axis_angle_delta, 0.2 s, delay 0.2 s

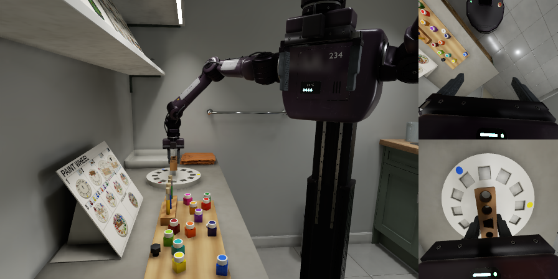R 77 -742 104, 1 1 -100, -70 72 0, 35. L 490 82 486, 0 0 -100, 0 100 0, 110. Base. Camera 999 236 470, -77 -61 -18, -63 78 1

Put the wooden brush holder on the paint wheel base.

right position: 0.0 0.0 -1.0; gripper: 0.0
left position: 0.0 0.0 0.0
base: 0.0 0.0 0.0
